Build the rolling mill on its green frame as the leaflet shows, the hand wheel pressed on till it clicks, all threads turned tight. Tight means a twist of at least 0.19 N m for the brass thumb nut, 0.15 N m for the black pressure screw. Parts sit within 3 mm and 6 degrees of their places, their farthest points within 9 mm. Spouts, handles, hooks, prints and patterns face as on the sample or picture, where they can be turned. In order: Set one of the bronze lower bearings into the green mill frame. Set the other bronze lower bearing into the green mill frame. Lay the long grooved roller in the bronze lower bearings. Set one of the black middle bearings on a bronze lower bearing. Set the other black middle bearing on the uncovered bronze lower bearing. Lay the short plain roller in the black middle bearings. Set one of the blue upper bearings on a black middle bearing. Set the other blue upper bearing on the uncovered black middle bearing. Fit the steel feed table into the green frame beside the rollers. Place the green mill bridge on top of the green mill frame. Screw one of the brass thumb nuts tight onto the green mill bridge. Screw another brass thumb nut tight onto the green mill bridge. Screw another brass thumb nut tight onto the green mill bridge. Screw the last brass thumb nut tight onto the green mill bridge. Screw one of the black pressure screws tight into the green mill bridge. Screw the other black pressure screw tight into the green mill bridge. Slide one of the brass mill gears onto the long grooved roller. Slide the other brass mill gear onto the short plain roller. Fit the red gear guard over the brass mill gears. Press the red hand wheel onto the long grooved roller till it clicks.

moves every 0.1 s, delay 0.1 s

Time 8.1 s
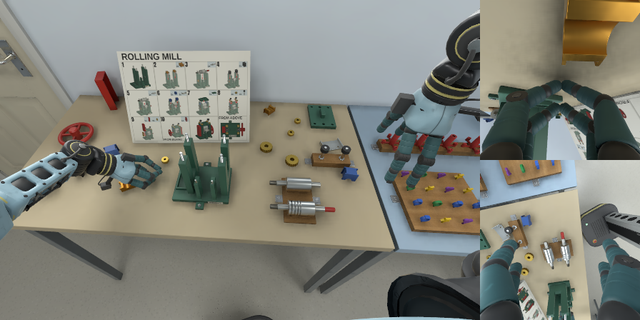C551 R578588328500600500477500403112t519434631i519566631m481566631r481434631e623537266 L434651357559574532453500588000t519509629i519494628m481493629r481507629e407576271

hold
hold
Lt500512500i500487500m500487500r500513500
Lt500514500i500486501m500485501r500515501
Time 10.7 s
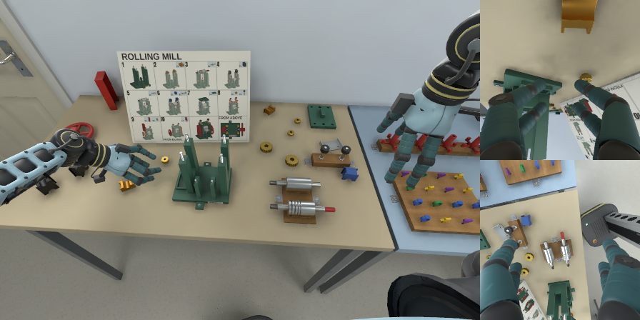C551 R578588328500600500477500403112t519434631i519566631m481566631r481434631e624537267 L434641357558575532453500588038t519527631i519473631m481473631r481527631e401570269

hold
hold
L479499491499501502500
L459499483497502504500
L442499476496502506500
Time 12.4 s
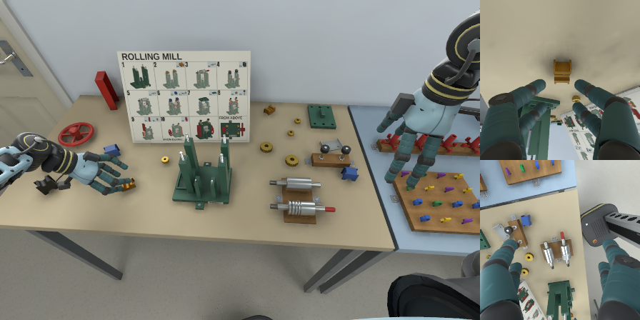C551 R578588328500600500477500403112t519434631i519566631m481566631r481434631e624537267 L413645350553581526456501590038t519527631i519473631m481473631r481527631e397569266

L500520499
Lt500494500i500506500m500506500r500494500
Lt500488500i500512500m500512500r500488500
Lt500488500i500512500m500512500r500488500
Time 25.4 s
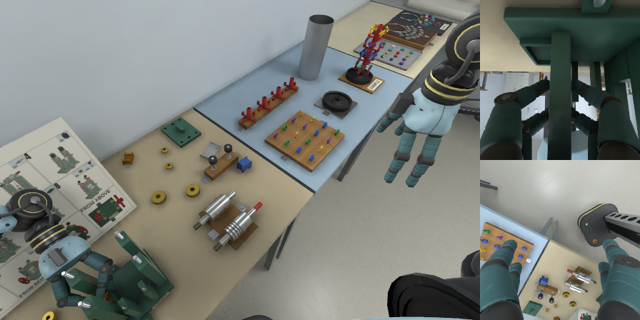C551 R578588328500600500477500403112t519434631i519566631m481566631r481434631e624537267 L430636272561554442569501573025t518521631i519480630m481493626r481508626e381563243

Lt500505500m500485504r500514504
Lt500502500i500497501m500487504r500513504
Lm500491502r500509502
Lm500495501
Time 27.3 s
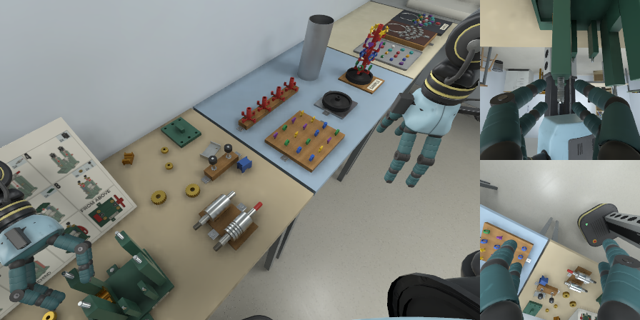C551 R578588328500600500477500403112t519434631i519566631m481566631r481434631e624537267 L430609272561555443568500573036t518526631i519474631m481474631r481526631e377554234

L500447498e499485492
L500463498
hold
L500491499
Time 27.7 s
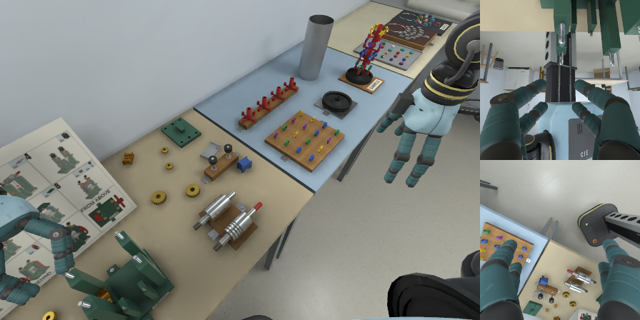C551 R578588328500600500477500403112t519434631i519566631m481566631r481434631e623537267 L430594272561555443569501573036t518526631i519474631m481474631r481526631e376550231

hold
hold
hold
B500500501
B504501508
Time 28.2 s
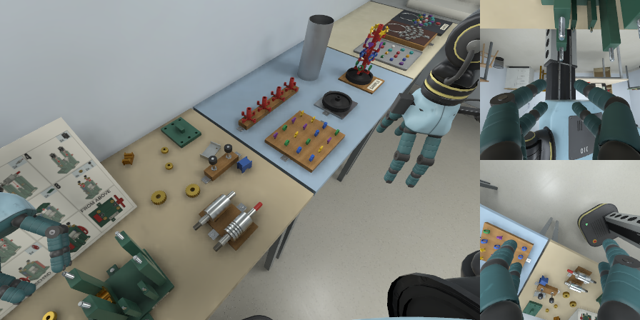C551 R578588328500600500477500403112t519434631i519566631m481566631r481434631e624537267 L430592272561554442569501573036t518526631i519474631m481474631r481526631e376549231

B510503520
B517506535
B523509548
B528511558
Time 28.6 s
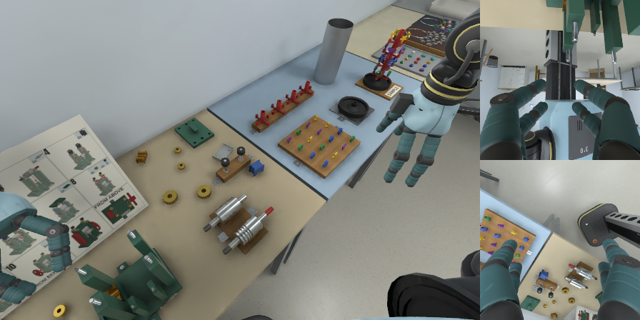C551 R577588329499600500477500403112t519434631i519566631m481566631r481434631e624537265 L429592272561555442569501573036t518526631i519474631m481474631r481526631e376549233

B532513566
B534514571
B535514573
B534514572
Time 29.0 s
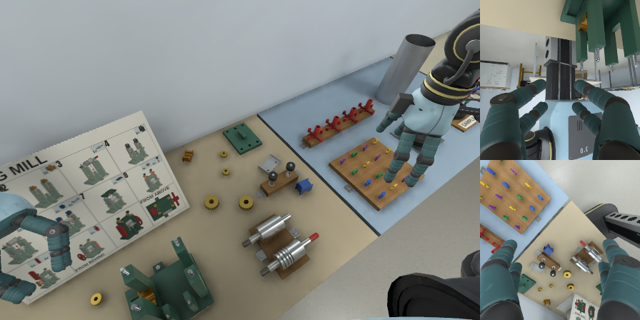C551 R578588328500600500477499403112t519434631i519566631m481566631r481434631e626537262 L430592272561554442569501573036t518526631i519474631m481474631r481526631e378549232

B531513568
B528511560
B523509549
B517507536
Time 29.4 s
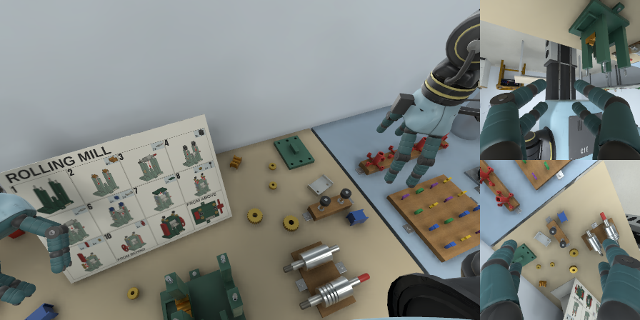C551 R578588328500600500477500403112t519434631i519566631m481566631r481434631e626537263 L430592271561554442569501573036t518526631i519474631m481474631r481526631e378549231

B511504523
hold
hold
hold
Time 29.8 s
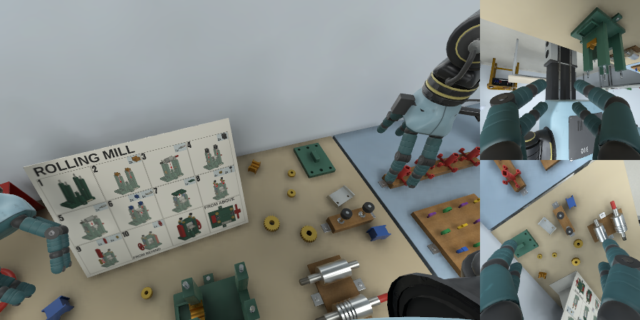C551 R578588328500600500477500403112t519434631i519566631m481566631r481434631e624537266 L430592271561554442569500573036t518526631i519474631m481474631r481526631e377549229

hold
hold
hold
hold
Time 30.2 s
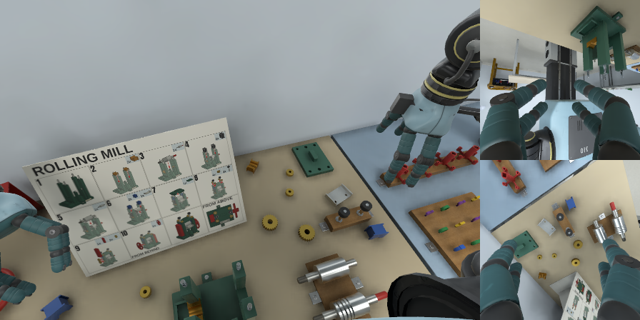C551 R578588328500600500477500403112t519434631i519566631m481566631r481434631e623537267 L430592272561554442569501573036t518526631i519474631m481474631r481526631e376549231

hold
R499501499t500501500i500499500m500499500r500501500 L500499499500499501500t500501500i500498500m500498500r500502500
R490508505500501500500t500512500i500488500m500488500r500512500 L493498504499494508500t500511500i500489500m500489500r500511500
R478516512500502500500 L485497510498488517500
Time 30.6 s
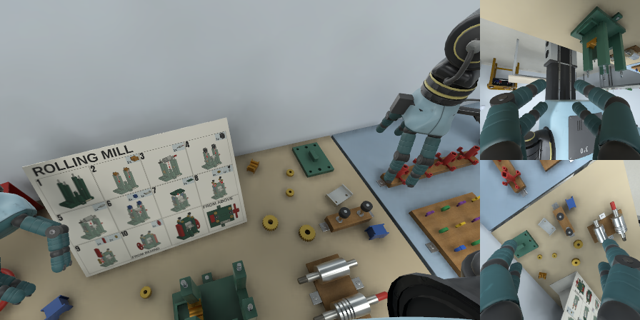C551 R578588329500600500477500403112t519435631i519565631m481565631r481435631e623537267 L429592272561555442568501573038t518527631i519473631m481473631r481527631e376549231

R464527521500503500500t500511500i500489500m500489500r500511500 L474496517497481527500t500508500
R454535527500504500500t500511499i500490499m500490499r500510499 L467495521497475535500
R448541530501504500500t500511500i500489500m500489500r500511500 L461494520497469539500
R445543531501505500500t500511500i500489500m500489500r500511500 L458493516499466540500
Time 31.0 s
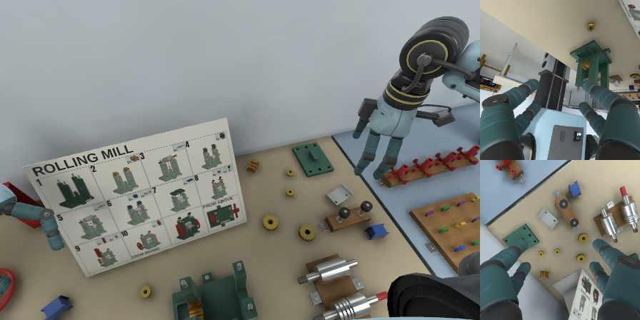C551 R567596335500600499474499404083t519451631i519550631m481550631r481450631e621549279 L421592277554570452548521585057t518537631i519464631m481464631r481536631e376547229

R443543531501505500500t500512500i500488500m500489500r500511500 L455493509500463539500
R442543531501505500500t500512500i500489500m500489500r500511500 L454492502502461537500
R442543531501504500500t500510500i500489500m500489500r500511500 L454493494504459535500
R442543531502504500500t500505500i500495500m500495500r500505500 L455493488507458533500
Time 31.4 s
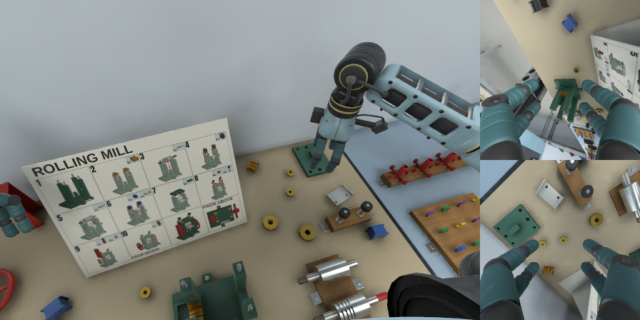C551 R549610345500600499469499405056t519466631i519537631m481538631r481462631e609568296 L407590281536589470499532595057t518537631i519464631m481463631r481537631e376545222

R442543532502504500500t500503500i500495500m500495500r500505500 L457494480509456530500
R443543532502505500500t500504499i500495499m500495499r500505499 L459494475511456528500
R444543532502505500500t500512497i500482496m500482496r500518496 L465495474511461524500
R445542532502504500500t500504499i500493499m500493499r500507499 L472496477510467520500
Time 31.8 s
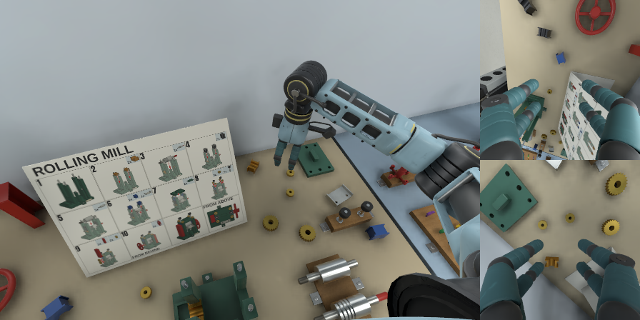C551 R531624356500600499464499407043t519471631i519531631m481531631r481469631e591579306 L393588275513599491447514584057t518537631i519464631m481463631r481537631e377549207

R451538529502504500500t500497501i500502501m500502501r500498501 L483497484506478513500
R460531524502503500500t500493502
R474521516i500506501
hold
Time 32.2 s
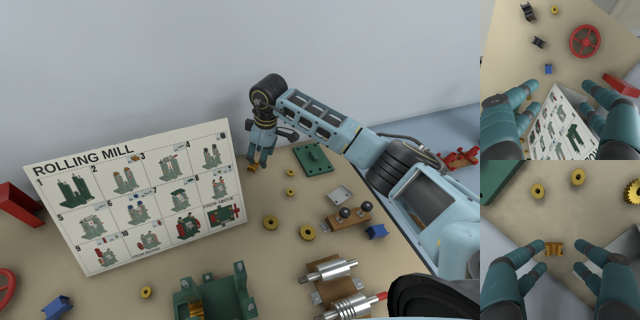C551 R516636364500600499460499408041t519471631i519528631m481528631r481472631e573583312 L387588271500600500428500569057t518537631i519464631m481463631r481537631e380552197

Rm500501500r500499500
hold
hold
hold
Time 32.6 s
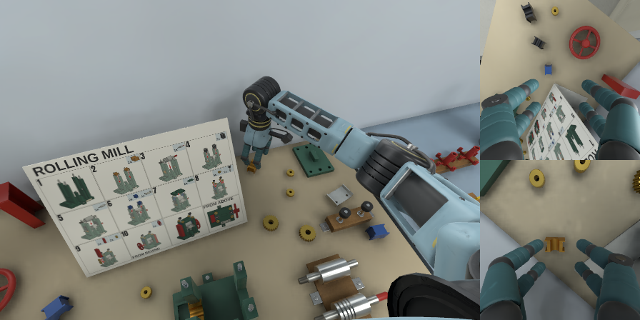C551 R513638366500600500460500409044t519470631i519530631m481530631r481470631e569584313 L387588271500600500427500568057t518537631i519464631m481463631r481537631e380553197

hold
hold
hold
R503500500
L502500499
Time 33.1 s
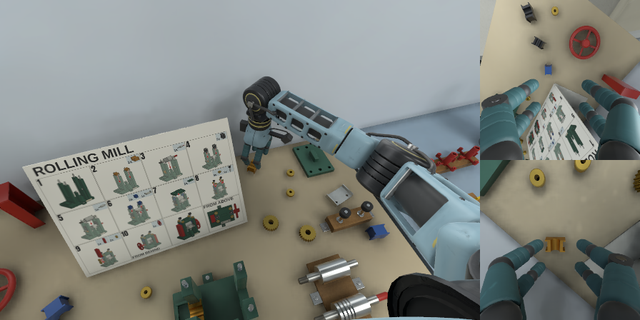C551 R513638366500600500460500409044t519470631i519530631m481530631r481470631e569584313 L387588271500600500427500569057t518537631i519464631m481463631r481537631e380553197

hold
hold
hold
R502505500500501500500
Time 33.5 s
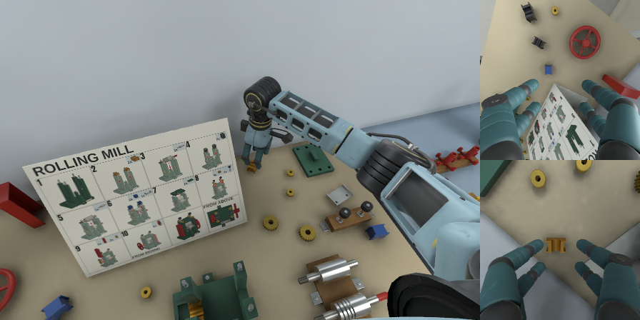C551 R514638366500600500460500409044t519470631i519530631m481530631r481470631e569584313 L387588271500600500427500569057t518537631i519464631m481463631r481537631e380553197

R504511501
R506519501500502500500
R507524502500502500500
R506526502500502500500
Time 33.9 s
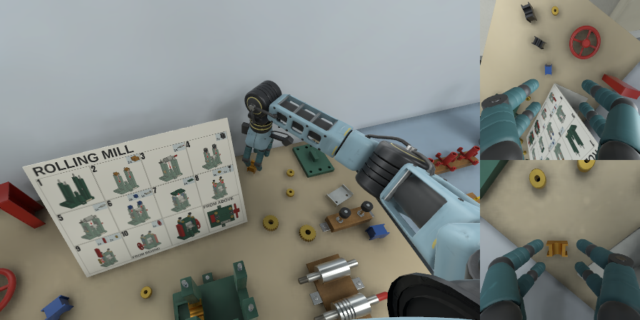C551 R515642367500600500458500409044t519470631i519530631m481530631r481470631e569584312 L387588271500600500427500569057t518537631i519464631m481463631r481537631e380553197

R505525502
R504523501
R503520500
R502516499
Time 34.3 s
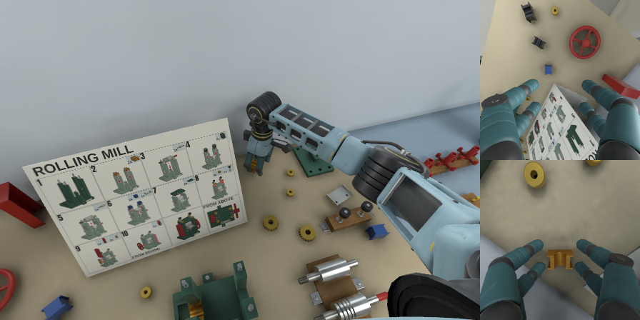C551 R516650367500600500457500410044t519470631i519530631m481530631r481470631e568586311 L387588271500600500427500569057t518537631i519464631m481463631r481537631e380553197

R501513499
hold
Rt500506500i500494500m500493500r500507500
Rt500513500i500488500m500487500r500513500
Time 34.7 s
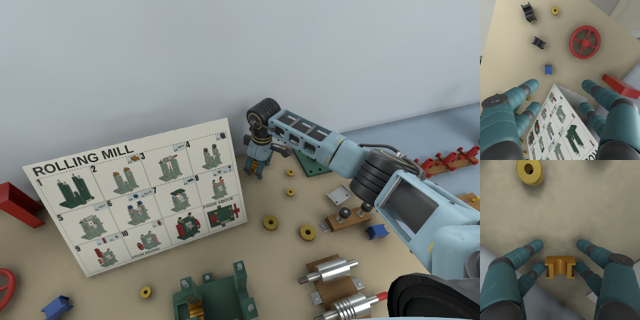C551 R516654367500600500457500410044t519470631i519530631m481530631r481470631e567588311 L387588271500600500427500569057t518537631i519464631m481463631r481537631e380553197

Rt500513500i500488500m500487500r500513500
Rt500504499i500494499m500494499r500506499
Rt500509496i500484494m500481493r500518493
Rt500517491i500472485m500468483r500532483
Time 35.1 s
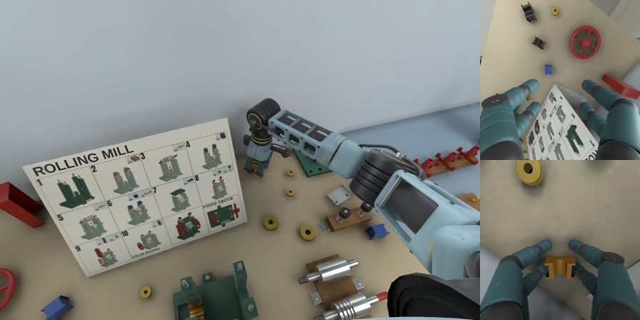C551 R516654367500600500457500410021t519482631i519519631m481522632r481478632e567588311 L387588271500600500427500569057t518537631i519464631m481463631r481537631e380553197

Rt500522488i500467479m500460476r500540476
Ri500476484m500460475r500540475
Rt500506497i500489494m500466482r500533482
Rt500499500i500498499m500475489r500525489
Rt500494502i500507503m500484494r500516494
Rt500488504i500516506m500495498r500506498
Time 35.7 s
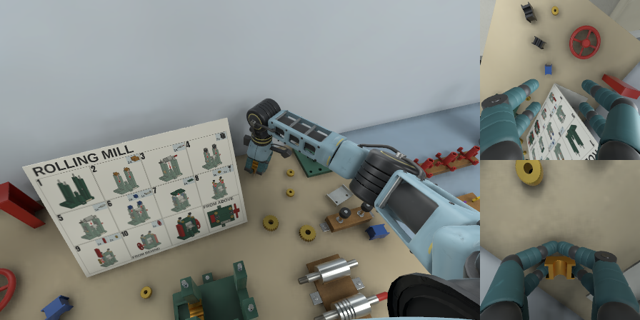C551 R516654367500600500457500410000t519491626i519503624m481521631r481479631e567588311 L387588271500600500427500569057t518537631i519464631m481463631r481537631e380553197

Rt500489504i500517506m500496499r500504499
Rt500502500i500498499m500481493r500519493
Rt500518492i500476487m500465482r500534482
Rt500524488i500467480m500459475r500541475
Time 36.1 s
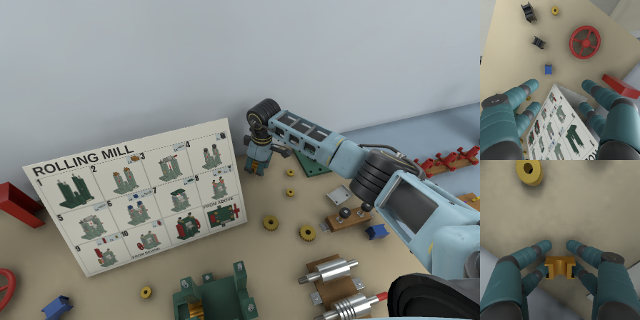C551 R516654367500600500457500410012t519484629i519513628m481521631r481479631e567588311 L387588271500600500427500569057t518537631i519464631m481463631r481537631e380553197

Rt500516491i500477485
Rt500509495i500487491m500462478r500537478
Rt500503499i500495497m500470486r500530486
Rt500497502i500504502m500479492r500521492
Rt500490504i500512505m500489497r500511497
Rt500486504i500519506m500497499r500503499
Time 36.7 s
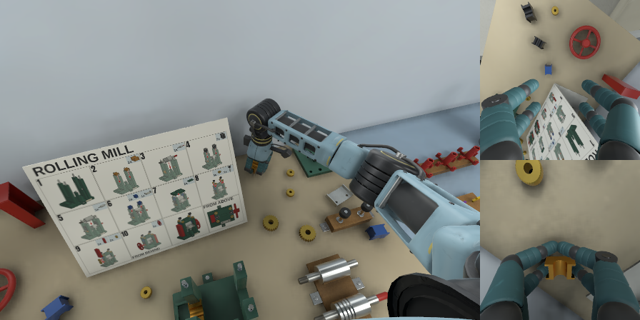C551 R516654367500600500457500410000t519490627i519505624m481521631r481479631e567588311 L387588271500600500427500569057t518537631i519464631m481463631r481537631e380553197

Rt500494501i500509503m500489496r500511496
Rt500510495i500487493m500473488r500527488
Rt500524488i500468481m500460476r500540476
Ri500471482m500459476r500541476
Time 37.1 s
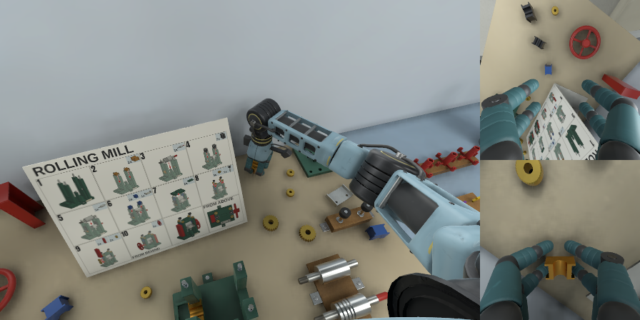C551 R516654367500600500457500410004t519488627i519508625m481521631r481479631e567588311 L387588271500600500427500569057t518537631i519464631m481463631r481537631e380553197

Rt500511495i500483490m500460476r500540476
Rt500505498i500492495m500466482r500534482
Rt500499501i500500501m500475489r500525489
Rt500493503i500509504m500484494r500516494
Rt500488504i500517506m500494498r500506498
Rt500493503i500511504m500489497r500510497
Rt500508497i500490495m500473488r500527488
